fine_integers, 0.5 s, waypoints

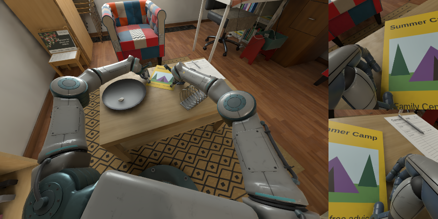R 731 69 450, 6 34 -94, 89 -44 -10, 23, tips 16 19 106, 16 77 105, 6 37 87, -8 31 78, -18 33 70. L 738 255 450, 2 -36 -93, -94 -33 10, 23, tips 17 -19 106, 16 -77 105, 6 -36 87, -9 -31 78, -18 -32 70. Camera 120 15 981, 57 12 -81, 21 -98 0
73083,6936,45022,-24404,-14834,-3448,2301,1578,1880,10585,1637,7697,10491,644,3665,8661,-845,3126,7836,-1841,3272,7030,73837,25493,45049,23342,-16139,3260,2252,1663,-1903,10579,1636,-7693,10510,609,-3617,8684,-856,-3114,7818,-1834,-3218,7036

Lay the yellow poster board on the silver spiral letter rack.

73050,7924,44550,-24357,-14814,-3352,2358,1659,1856,10620,1546,7770,10572,642,3672,8676,-847,3120,7823,-1738,3212,6962,73694,24502,44461,23224,-16134,3055,2265,1630,-1926,10605,1576,-7793,10632,606,-3627,8702,-859,-3097,7763,-1738,-3278,7062
